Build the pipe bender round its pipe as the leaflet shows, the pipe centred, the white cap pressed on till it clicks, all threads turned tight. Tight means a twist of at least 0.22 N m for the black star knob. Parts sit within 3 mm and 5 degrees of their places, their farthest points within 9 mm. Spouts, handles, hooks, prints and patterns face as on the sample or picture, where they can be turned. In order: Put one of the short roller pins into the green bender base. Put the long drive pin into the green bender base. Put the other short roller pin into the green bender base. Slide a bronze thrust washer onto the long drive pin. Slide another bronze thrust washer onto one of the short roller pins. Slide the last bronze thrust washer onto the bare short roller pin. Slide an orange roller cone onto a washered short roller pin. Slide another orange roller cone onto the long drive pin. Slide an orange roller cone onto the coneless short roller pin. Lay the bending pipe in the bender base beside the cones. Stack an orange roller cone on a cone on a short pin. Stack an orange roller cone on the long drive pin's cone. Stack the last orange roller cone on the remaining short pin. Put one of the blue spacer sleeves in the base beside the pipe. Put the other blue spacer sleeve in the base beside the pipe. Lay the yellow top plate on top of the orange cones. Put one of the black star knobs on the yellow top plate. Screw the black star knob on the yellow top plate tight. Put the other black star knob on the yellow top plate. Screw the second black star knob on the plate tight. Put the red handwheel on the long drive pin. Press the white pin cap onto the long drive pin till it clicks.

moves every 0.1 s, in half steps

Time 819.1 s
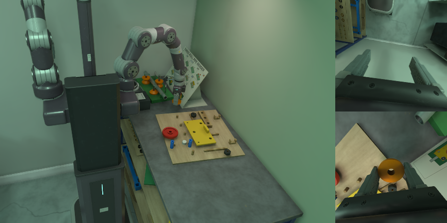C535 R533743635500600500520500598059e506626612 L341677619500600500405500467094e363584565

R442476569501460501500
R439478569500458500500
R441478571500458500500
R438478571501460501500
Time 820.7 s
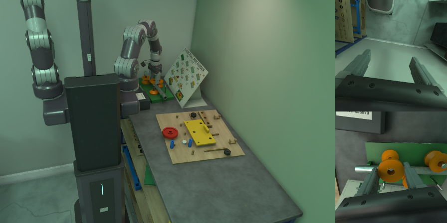C535 R495735680500600500440500580059e481628635 L341677619500600500405500467094e363583564

hold
R500506494501500499500
R503514492503500500500
R503516492
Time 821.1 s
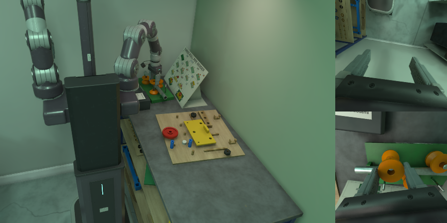C535 R495737679500600500440500580059e481629635 L341677619500600500405500467094e363583565

R500514494
R500516497
R499522499
R499532499
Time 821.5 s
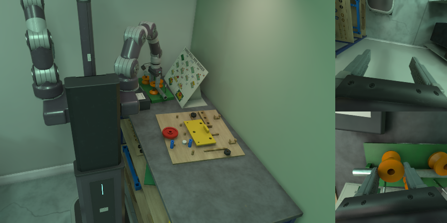C535 R496741679500600501441499580059e482632636 L341677619500600500405500467094e363583565

R497540497
R500534497
R500520497
R500506497
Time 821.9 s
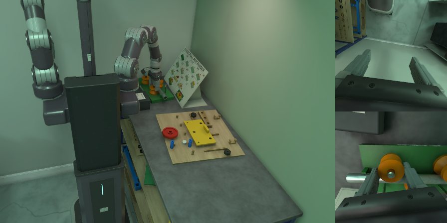C535 R496748679500600501440499580059e483637637 L341677619500600500405500467094e363583565

hold
hold
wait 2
R499496496
hold
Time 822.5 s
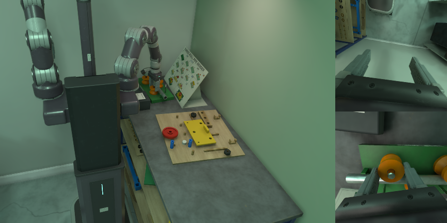C535 R496749679500600501440499580059e483637637 L341677619500600500405500467094e363583565

hold
hold
R497498497500500500510
R499498499500500500508
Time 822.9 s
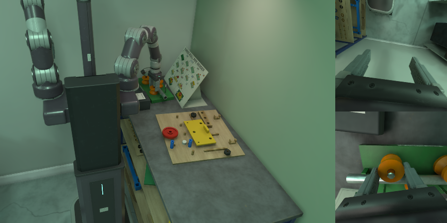C535 R495748679500600501440499580059e483637637 L341677619500600500405500467094e363583565

hold
R500498497
R500482497
R499454499
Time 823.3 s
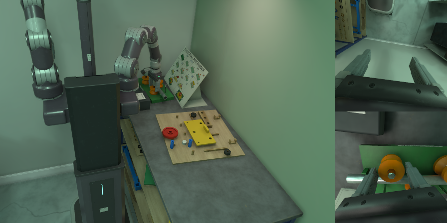C535 R495748679500600501440499580067e483637637 L341677619500600500405500467094e363583565

R501440482503502500500
R507448451506508500500
R516466419507516499467
R524480400508522497500
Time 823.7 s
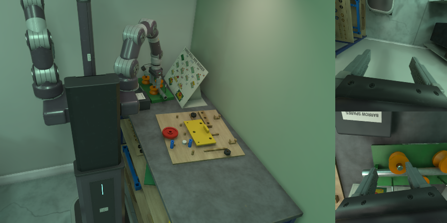C535 R497738671500600505445496583066e483625629 L341677619500600500405500467094e363583565

R530492391508528497500
R535500388508530494500
R541504385506532492500
R543506387504534490500
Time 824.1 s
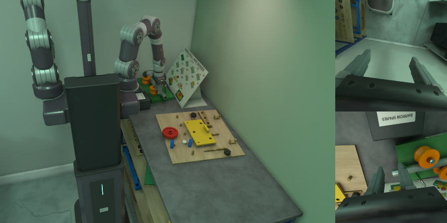C535 R505737648506599511463492593034e487618617 L341677619500600500405500467094e363584565

R543506387501536490500
R544504385500536489500
R544502386499538487500
R543502384497538489500e475516412
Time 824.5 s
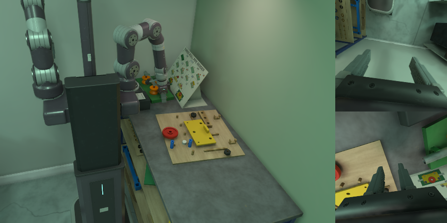C535 R514739625515598509487492599034e487619600 L341677619500600500405500467094e363583565

R538500388496538490500e483512432 Le500502497
R535500391494540489500e496504448
R534502393493542490500e504502459
R530502397493540490500e506502463
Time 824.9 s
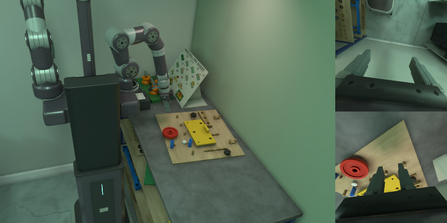C535 R522739603523597502514495599034e486619589 L340677619500600500405500467094e363583565

R526502395492540492500e516500467 Le500502500
R520500395492540492500e514500469
R516502397492542492500e516502467
R513502397492542492500e514504466
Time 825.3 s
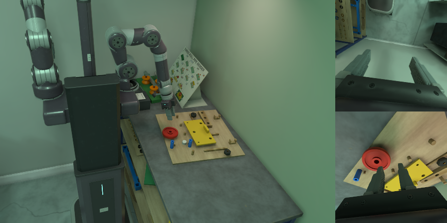C535 R526740582527596490541497591034e489620581 L341677619500600500405500467094e363583565

R510504400493540493500e517506466
R507506400492540494500e524508465
R506508401492540494500e530510462
R503512401492540494500e533512459
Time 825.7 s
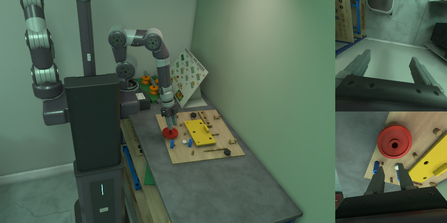C535 R528741561527594479565499576034e493621574 L340677619500600500405500467094e363583565

R499516408493536496500e530518459
R497518426493528496500e527520465
R497516452494518497500e523518477
R500508477496510499500
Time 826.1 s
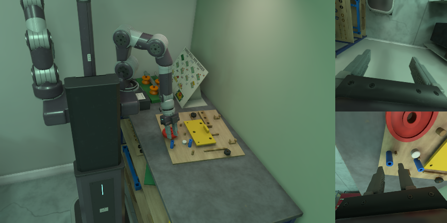C535 R528745546524593470579499562034e498625566 L341677619500600500405500467094e363583565

hold
hold
hold
hold
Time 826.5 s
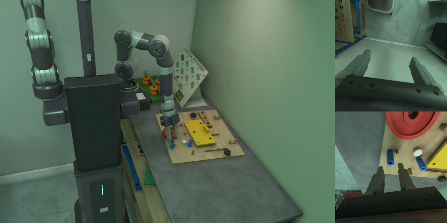C535 R528745545523592469580500560034e499625566 L341677619500600500405500467094e363583565

R500500500
hold
hold
R499500501
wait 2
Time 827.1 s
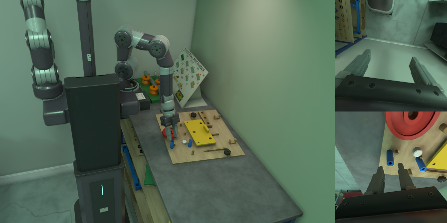C535 R528746546523592469580500560034e500625566 L341677619500600500405500467094e363583565

R503514494500500497500
R504530490500498497500
R501542493
R501542496
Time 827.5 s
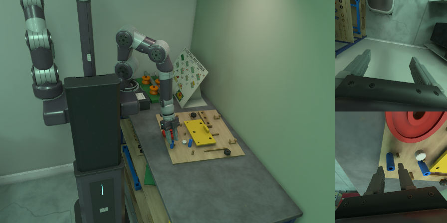C535 R529752544525592469579499561034e500631565 L341677619500600500405500467094e363583565

R501532499
R500518500
R499506501500500500500
R500500500
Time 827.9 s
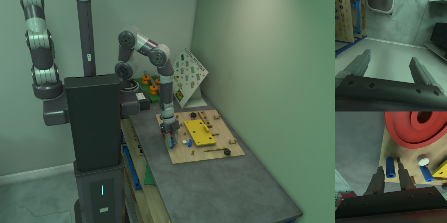C535 R529756544524592469579499561034e501636565 L341677619500600500405500467094e363583565

hold
R500498500500500500466
hold
hold
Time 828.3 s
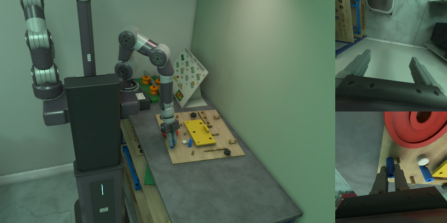C535 R529756544524592469579500561019e501636565 L341677619500600500405500467094e363583565

hold
R499496499
R497476500501500499500
R497452503
R497438514499492499500e490442510 Le500502500
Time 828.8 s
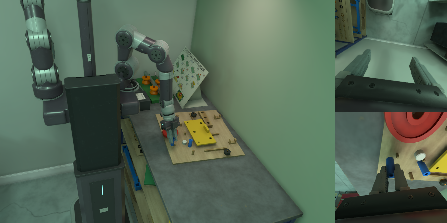C535 R529750545525592470579498561019e499631565 L341677619500600500405500467094e363583565

R501438530497484500500
R506446548496474501500
R510454561494466503500
R511464568494462503500
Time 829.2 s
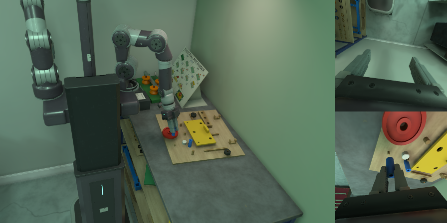C535 R530739555530591472565502576019e497620571 L341677619500600500405500467094e363584565

R510470572496460501500
R510476575496460501500
R508478576496458501500
R508480576496458501500
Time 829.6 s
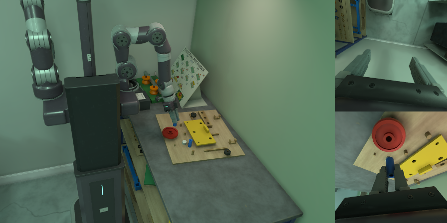C535 R532734570537590478541506591019e495616579 L341677619500600500405500467094e363584565

R508482579497458500500
R506486582497460500500e496488541 Le499500499
R504488583496460499500
R503488588496458499500
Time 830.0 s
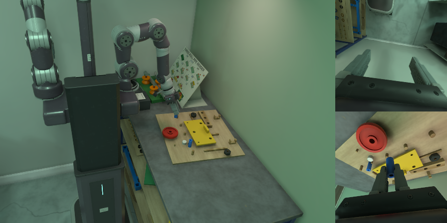C535 R533732585542589485518509598019e494613588 L341677619500600500405500467094e363584565

R501488592497458500500
R498488595497460500500
R497488599497460500500
R493488603497458500500
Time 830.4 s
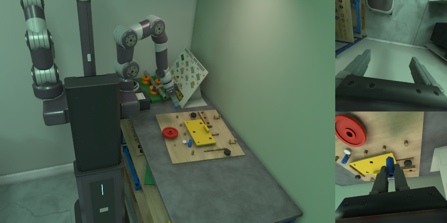C535 R533729607545589495486512598019e492612597 L341677619500600500405500467094e363584565

R490488609497458500500e493494552 Le501500499
R486488613497458500500e493494555
R484488617499458501500e491496557 Le499496504
R480488619501460501500e489496554 Le499500501
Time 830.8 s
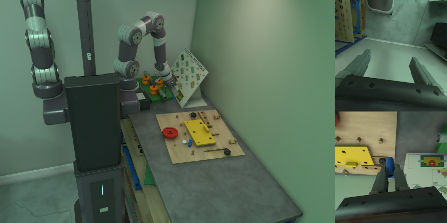C535 R531727628545589505461515591019e491610608 L341677619500600500405500467094e363583565

R476488620501462501500e487498555 Le501506499
R473488617500464503500e486500554 Le501506499
R470488617500466503500e487502555 Le501504499
R469488619501468504500
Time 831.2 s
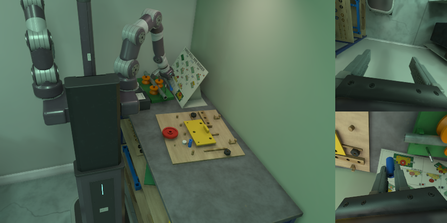C535 R525725655541590516438515577019e488610620 L341677619500600500405500467094e363584564

R465490617501468504500
R463490616503468506500
R460488616503470506500
R459488615503470506500
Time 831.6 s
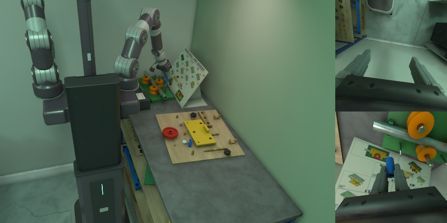C535 R517723679533591524422512562019e485611631 L341677619500600500405500467094e363584564

R457488616504470507500
R456490615504470507500
R455492613504470507500
R452498613504470507500
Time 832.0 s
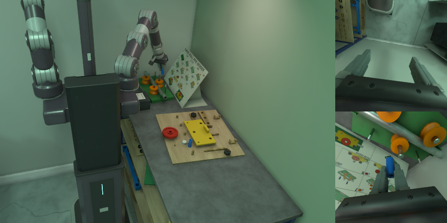C535 R508722702523592531411507545019e482616639 L341677619500600500405500467094e363584564

R449504610506470508500
R450514606506470508500
R453522598504472507500
R462534572504478504500
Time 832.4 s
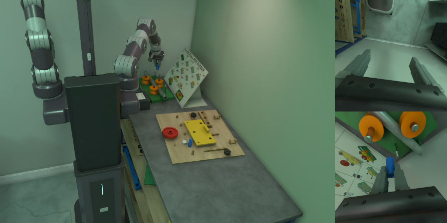C535 R498725724511593536404502526019e480630647 L341677619500600500405500467094e363584564

R474536545504486504500
R486524520
hold
hold
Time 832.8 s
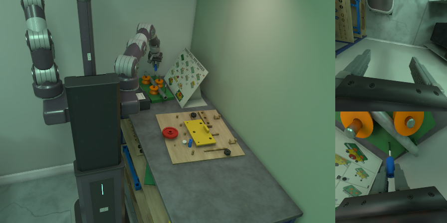C535 R496730728509592538402500522019e479638650 L341677619500600500405500467094e363584564

R499498496
hold
hold
hold
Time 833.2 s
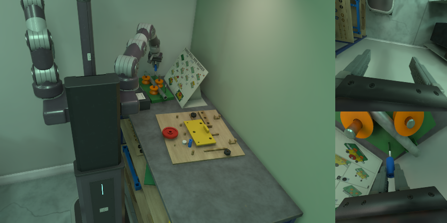C535 R496730728508592538402500522019e479639650 L341677619500600500405500467094e363584564

hold
hold
R497502497 Le501512496
R496510499503500500500
R496512499
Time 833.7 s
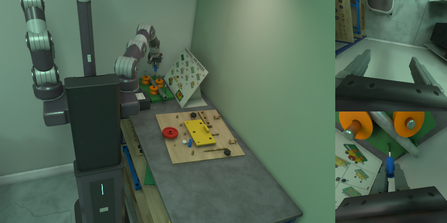C535 R496732728508592538402500522019e479640650 L341677619500600500405500467094e364586563

R499510499
R500522497
R500534497
R500544497
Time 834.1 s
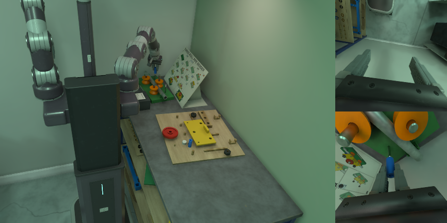C535 R496737728508592539402500522019e479644651 L341677619500600500405500467094e364585563

R497552497
R497552497
R499548496
R500532497
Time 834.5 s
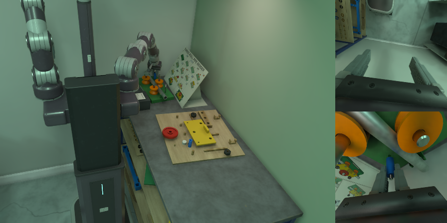C535 R496748728508592539402500522019e479653652 L341677619500600500405500467094e364585563

R500518497
hold
hold
hold
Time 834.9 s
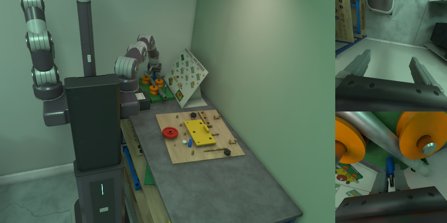C535 R496751728508592539403500522019e480656652 L341677619500600500405500467094e364585563

R497498497500498500512
hold
R500498497500500500500
hold
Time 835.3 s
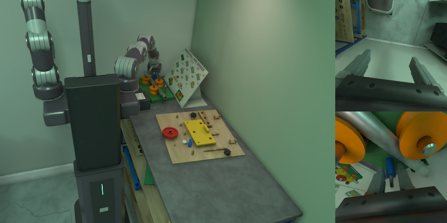C535 R496751728508592539402500522031e480656652 L341677619500600500405500467094e363585563

R500492497
R499466499
R499436499500500500503
R501418490
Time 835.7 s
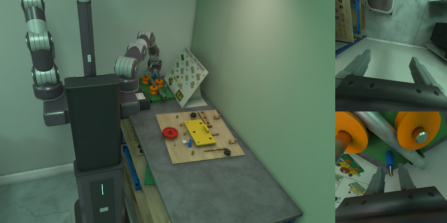C535 R496743728508592539402499522034e479650652 L341677619500600500405500467094e364585563

R506416477500502500500
R518432451497506500500
R530452422493510501500
R538470400493512501500
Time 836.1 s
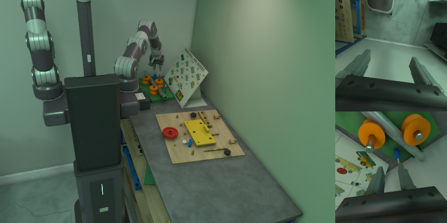C535 R500731719510592537403500526034e481633647 L341677619500600500405500467094e364585563

R543482390493514501500
R545492384492516503500
R544498383492518503500
R544502383492520503500
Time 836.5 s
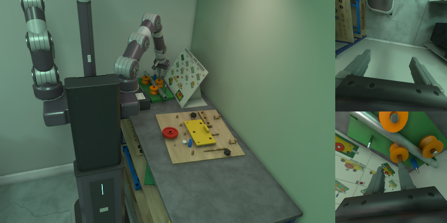C535 R510729694512594532407500537034e487621639 L341677619500600500405500467094e363585563

R544504383492520503500
R544506380490522504500
R543506381492522503500
R543506381493524504500
